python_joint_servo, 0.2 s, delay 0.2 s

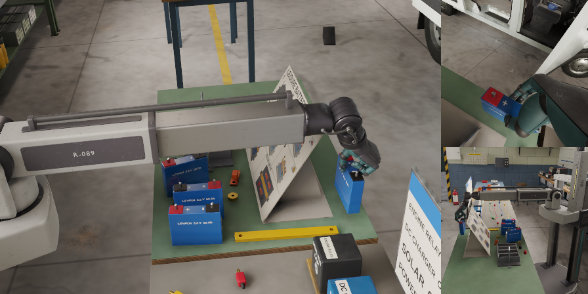R joints 22 90 305 16 -67 4, 866 -240 130, -11 38 -92, 91 -34 -25, 27, tips 15 26 122, 24 68 123, 6 69 123, -8 29 70, -16 30 60. Torso joints 701. Base. Camera 53 -1115 949, 38 76 -54, 88 -47 -5
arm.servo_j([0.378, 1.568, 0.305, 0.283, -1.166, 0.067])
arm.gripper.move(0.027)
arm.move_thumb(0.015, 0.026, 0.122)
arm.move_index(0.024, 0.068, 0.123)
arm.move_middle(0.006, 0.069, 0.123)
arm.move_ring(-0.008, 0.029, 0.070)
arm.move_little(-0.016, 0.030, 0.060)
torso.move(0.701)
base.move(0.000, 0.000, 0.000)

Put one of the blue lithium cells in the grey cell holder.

arm.servo_j([0.364, 1.711, 0.305, 0.250, -1.286, 0.151])
arm.gripper.move(0.012)
arm.move_thumb(0.019, 0.059, 0.107)
arm.move_index(0.022, 0.049, 0.118)
arm.move_middle(0.005, 0.049, 0.114)
arm.move_ring(-0.008, 0.029, 0.065)
arm.move_little(-0.016, 0.031, 0.058)
